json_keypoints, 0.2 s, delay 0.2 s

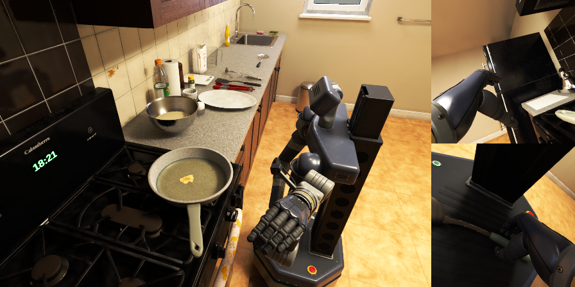R 73 65 273, 8 -9 -99, -98 16 -9, 34, tips 15 23 124, 21 72 125, 4 72 125, -12 73 122, -27 74 109. L 201 703 1125, 50 73 -47, -1 -54 -84, 96, tips 15 12 123, 21 -106 124, 4 -106 125, -13 -107 122, -28 -104 102. Camera 179 1027 1591, 26 -78 -57, -95 -31 -1
{"right": {"points": [63.4, 75.2, 392.1, 99.3, 60.6, 275.3, 45.9, 69.3, 270.4], "thumb": [15.3, 22.7, 123.9], "index": [20.9, 72.1, 125.2], "middle": [4.1, 72.0, 125.3], "ring": [-12.4, 72.7, 121.7], "little": [-27.5, 74.1, 109.2]}, "left": {"points": [141.1, 616.0, 1181.7, 200.6, 671.8, 1076.3, 201.8, 734.4, 1173.9], "thumb": [15.1, 12.0, 123.1], "index": [21.1, -105.7, 124.2], "middle": [4.0, -106.2, 125.3], "ring": [-12.5, -106.9, 121.5], "little": [-28.1, -104.4, 102.2]}}

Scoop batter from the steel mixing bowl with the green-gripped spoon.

{"right": {"points": [64.8, 74.1, 390.7, 98.9, 60.0, 273.3, 45.1, 68.9, 269.3], "thumb": [15.4, 22.3, 124.0], "index": [20.9, 72.2, 125.2], "middle": [4.0, 72.1, 125.3], "ring": [-12.5, 73.2, 121.7], "little": [-27.0, 74.5, 109.2]}, "left": {"points": [141.0, 616.0, 1181.5, 200.6, 671.7, 1076.1, 201.8, 734.4, 1173.8]}}
